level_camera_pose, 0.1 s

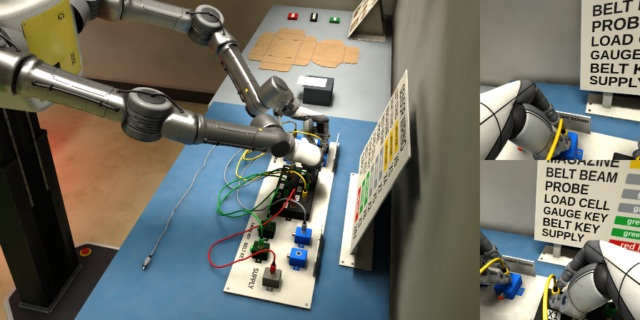R 216 861 1207, 17 87 47, 94 -1 -33, 0, tips 17 40 135, 18 62 136, 7 49 68, -11 47 60. L 257 862 1308, 22 89 -41, -93 7 -35, 0, tips 17 -39 134, 17 -61 136, 7 -49 68, -11 -46 61. Base. Camera 926, 0 57 82, 100 -1 0
R554715552517587547594499467000t500500500i500500500m500500500r500500500 L564715577522589459407507465000t500500500i500500500m500500500r500500500 B500500500

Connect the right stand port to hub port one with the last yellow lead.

R554717552517587546594500467000t505530488i505470486 L564717577521589459407506465000t504471487i506529486
